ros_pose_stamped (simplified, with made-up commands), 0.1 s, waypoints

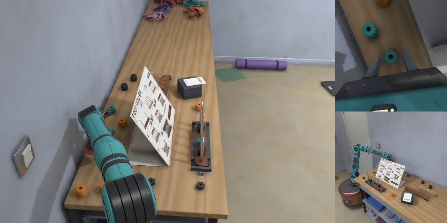R 586 -599 885, 6 -40 -91, -99 -14 0, 57. Base. Camera -80 284 1824, 31 -75 -58, -92 -38 0
pose: {position: {x: 0.5861, y: -0.5990, z: 0.8850}, orientation: {x: 0.738, y: -0.642, z: 0.156, w: 0.136}}
gripper: {position: 0.0565}
base: {forward: 0.0000, left: 0.0000, turn_left: 0.000}

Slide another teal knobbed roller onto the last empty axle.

pose: {position: {x: 0.5862, y: -0.5991, z: 0.8848}, orientation: {x: 0.739, y: -0.642, z: 0.156, w: 0.134}}
gripper: {position: 0.0165}
base: {forward: 0.0002, left: 0.0003, turn_left: 0.000}
